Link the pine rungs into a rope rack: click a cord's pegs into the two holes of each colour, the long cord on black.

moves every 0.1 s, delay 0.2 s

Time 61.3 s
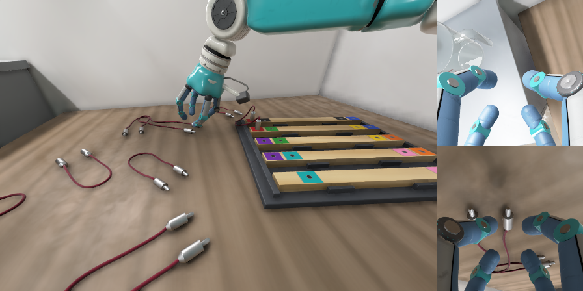C531 R484537347461591516414470460034t500476623i523500623m500523623r477500623e568484303 L379443318474583550582492556035t500524623i524500623m500476623r476500623e362439240 E497532

hold
R494503502501500500500
R488509505e486502498
R486514506
R486516506500501501500
R491513503
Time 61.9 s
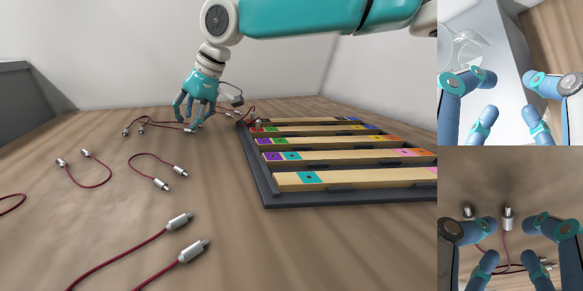C531 R481540348461591516414470459034t500476623i523500623m500523623r477500623e565484303 L379443318474583550582492556035t500524623i524500623m500476623r476500623e362439240 E497532

R496507501
R499503500
hold
hold
Rt500504500i495500500m500495500r505500500
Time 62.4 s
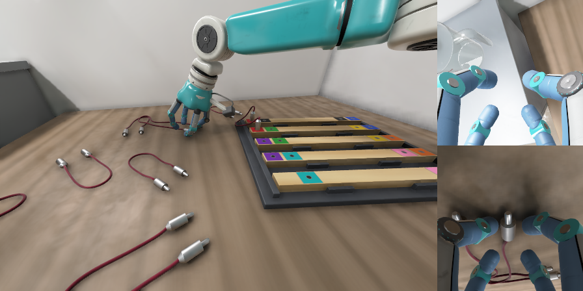C531 R477545350461590517413470460033t500477623i523500623m500523623r477500623e559488302 L379443318474583550582492556035t500524623i524500623m500476623r476500623e362439240 E497532

R500501499t500512500i488500500m500488500r512500500
R500501499t500512500i487500500m500487500r513500500
R500501499t500504498i493500497m500493497r507500497
Rt500516488i474500481m500475482r525500482
Rt500529475i460500460m500464463r536500463
Rt500532472i458500455m500466462r534500462
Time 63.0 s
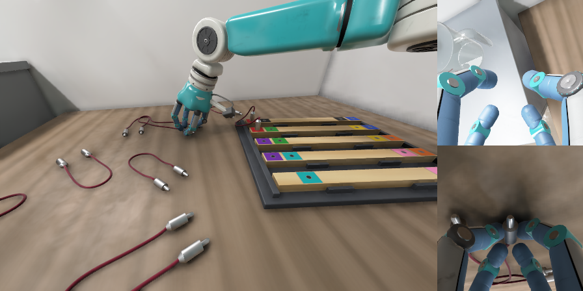C531 R477546350461590516413470460009t500486622i514500623m500508620r492500620e559488302 L379443318474583550582492556035t500524623i524500623m500476623r476500623e362439240 E497532

Rt500529475m500469466r532500465
Rt500530473i459500453m500469465r533500464
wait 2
R502498492500493500500
R504496483500484500500
R506495473501471500500t500528475i460500456m500470468r531500467
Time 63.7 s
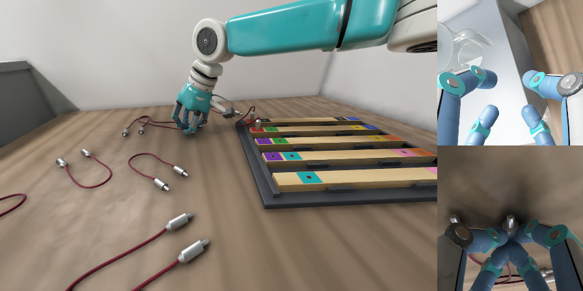C531 R477546350460590517414470460002t500488620i513500622m500504616r495500617e559488302 L379443318474583550582492556035t500524623i524500623m500476623r476500623e362439240 E497532

R507496465501459500500t500524482i463500466m500475477r527500476
R507498462500453500500t500522485i466500471m500478481r524500480
R507498462500450500500e499502499
R508498462500450500500t500522484e496500499
R511498464500452500500e495500499
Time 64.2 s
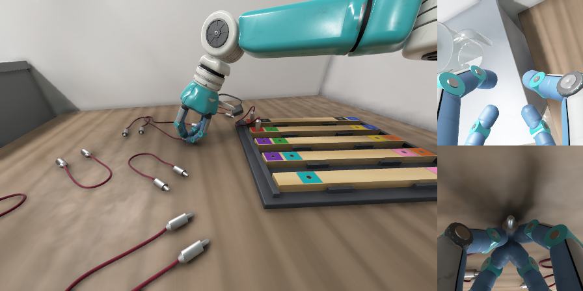C531 R480545334458591492451470418002t500488620i513500622m500504616r495500617e565490302 L379443318474583550582492556035t500524623i524500623m500476623r476500623e362439240 E497532

R519499468500455500500e499500500
R526499477500459500500e503498501
R525500496500468500500
R519501515500478500500
R513501522500487500500
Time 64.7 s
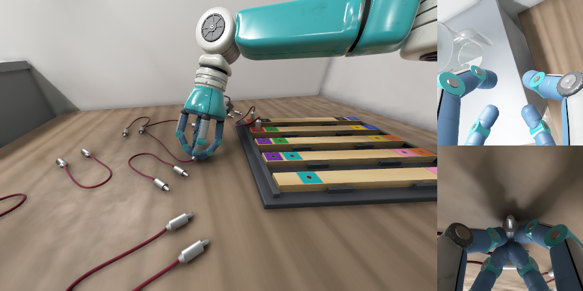C531 R489545316479591463530470409002t500488620i513500622m500504616r495500617e564490302 L379443318474583550582492556035t500524623i524500623m500476623r476500623e362439240 E497532

R508501520500494500500
R504500512
R501500504501499500500
Rt500525480i463500464m500474475r527500474
Rt500527477i460500459m500471470r530500469
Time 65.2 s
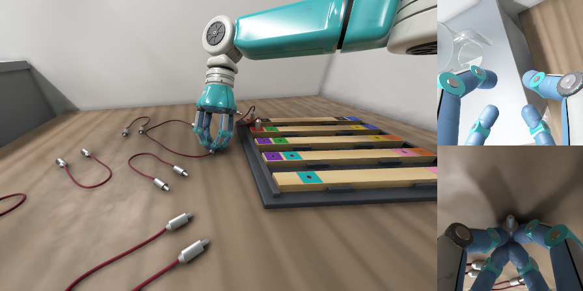C531 R496545325488590459550470419002t500488620i513500622m500504616r495500617e559488302 L379443318474583550582492556035t500524623i524500623m500476623r476500623e362439240 E497532

Rt500530473i459500452m500469464r533500463
hold
Rm500469465
Rt500527477i461500458m500471470r530500469
R501499500t500514490i475500480m500486489r515500488
R501499501t500495501i500500498m500510504r491500504
Rt500488503i511500501m500520507r481500506
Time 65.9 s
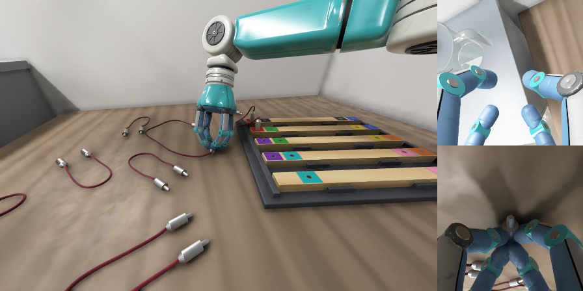C531 R496545325488590459551470419002t500488620i513500622m500504616r495500617e559488302 L379443318474583550582492556035t500524623i524500623m500476623r476500623e362439240 E497532

R500497501t500486503i512500502
R501495502t500488503i512500503
R501489503500501500500t500494501i505500501
R502482505500502499500t500499500i501500500
R502477506502506497500t500503500i499500500
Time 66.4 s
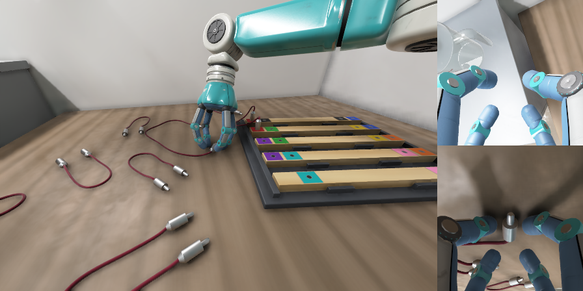C531 R497543326488591459550470419036t500473624i525500623m500523623r477500623e559487302 L379443318474583550582492556035t500524623i524500623m500476623r476500623e362439240 E497532

R502475506504512494500
R501477502506521490500t500502500i499500500
R499483496508530486500e512480503
R498487493511537485500e512480503
R498489491512540486500e510483502
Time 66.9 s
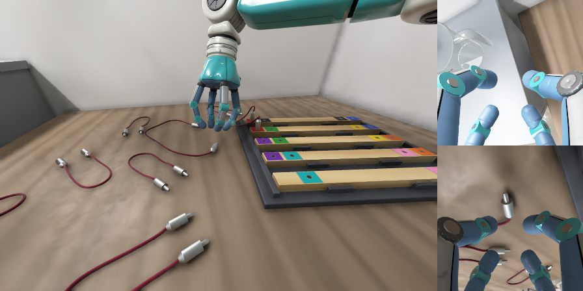C531 R497533329490594469525472407034t500476623i524500623m500524623r476500623e561481303 L379443318474583550582492556035t500524623i524500623m500476623r476500623e362439240 E497532

R498490490513542488500e508484501
R497489490515544491500e505482501
R497489490515545493500
R498489490515544496500
R498489491516544499500
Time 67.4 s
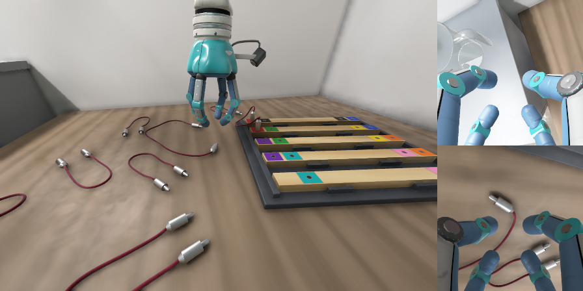C531 R496528325498600499448498415034t500476623i524500623m500524623r476500623e566471305 L379443318474583550582492556035t500524623i524500623m500476623r476500623e362439240 E497532

R498489491518544501500
R497490490518543504500
R497490490519543507500
R498490491520542509500
R498490491520540511500e486494498
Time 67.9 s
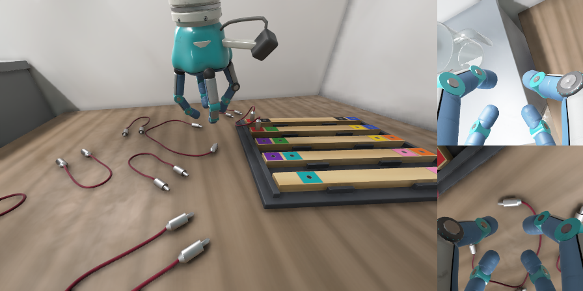C531 R495523321507596529402513482034t500476623i524500623m500524623r476500623e563464304 L379443318474583550582492556035t500524623i524500623m500476623r476500623e362439240 E497532

R498491491520539514500e486497498
R497493491521537516500e485502498
R498501493520532516500e482501497
R499513496518528516500e484500497
R500523499515522514500e486512498
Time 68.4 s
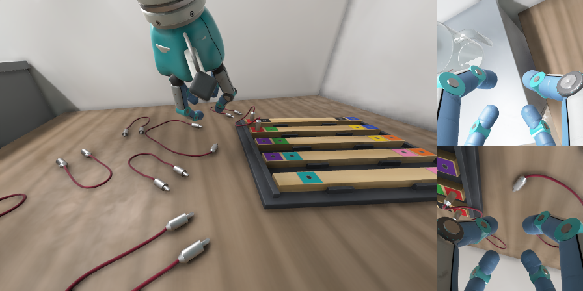C531 R494519317516580557419477555034t500476623i524500623m500524623r476500623e554462303 L379443318474583550582492556035t500524623i524500623m500476623r476500623e362439240 E497532

R501530502512517512500e490524499
R502530503508512509500e493525499
R501521502505507506500
R500511500503504503500
R500504499
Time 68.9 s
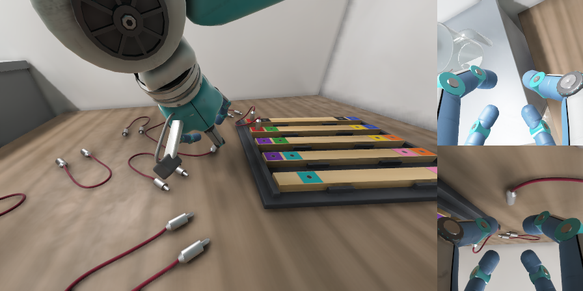C531 R494533318519571567444451567034t500476623i524500623m500524623r476500623e549471302 L379443318474583550582492556035t500524623i524500623m500476623r476500623e362439240 E497532

hold
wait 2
R501502503
R502507507500501500500
R504513512500502500500
R504516515
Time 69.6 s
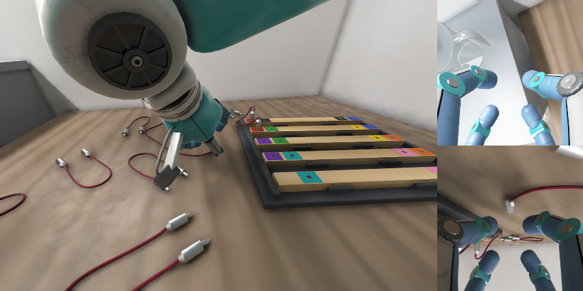C531 R494535319520571568446450568034t500476623i524500623m500524623r476500623e548472302 L379443318474583550582492556035t500524623i524500623m500476623r476500623e362439240 E497532

R504515514500501500500
R503511511
R502507506
R501504503
hold
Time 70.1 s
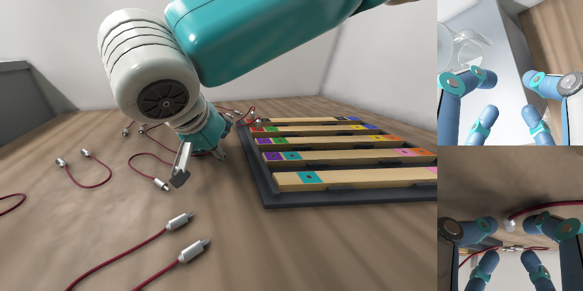C531 R496543326522571567448450569034t500476623i524500623m500524623r476500623e550477302 L379443318474583550582492556035t500524623i524500623m500476623r476500623e362439240 E497532

hold
hold
R500501499t500508500i492500500m500492500r507500500
Rt500511500i488500500m500488500r511500500
R500502500t500511500i488500500m500487500r511500500
R500501500t500501500i499500500m500494500
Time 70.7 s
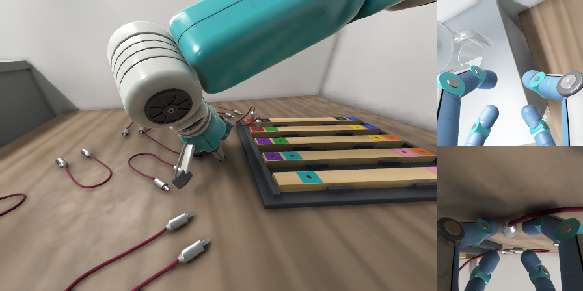C531 R496544327522571567447450569026t500481623i520500623m500521624r479500623e550478302 L379443318474583550582492556035t500524623i524500623m500476623r476500623e362439240 E497532

R500502499t500498499i502500499m500495499r505500500
Rt500509496i487500494m500489494r510500495
R500503499t500524485i467500477m500469476r529500478
Rt500535472i455500456m500461456r538500457
Rt500536466i455500448m500463452r537500454
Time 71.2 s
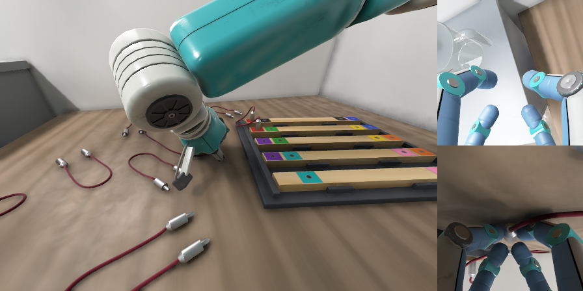C531 R496545327522570568448450569010t500485623i516500623m500509622r490500622e550478302 L379443318474583550582492556035t500524623i524500623m500476623r476500623e362439240 E497532

Ri456500450m500464455r536500456
R501502499t500536467m500464457r535500457
hold
Rt500534469i456500448
hold
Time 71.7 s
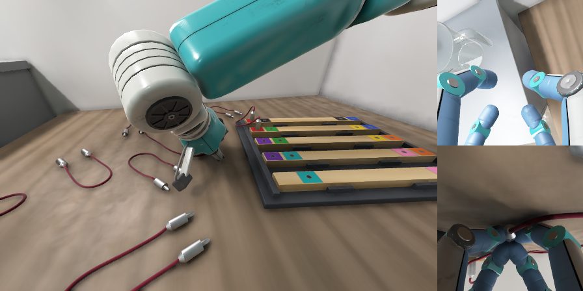C531 R496545327522570568447450569001t500489621i513500623m500503618r495500619e550478302 L379443318474583550582492556035t500524623i524500623m500476623r476500623e362439240 E497532

hold
R501496499
R500487500499501501500
R499469503501502503500e503480502
R498454505502504505500
R496443509502507511500
R495435515502511516500
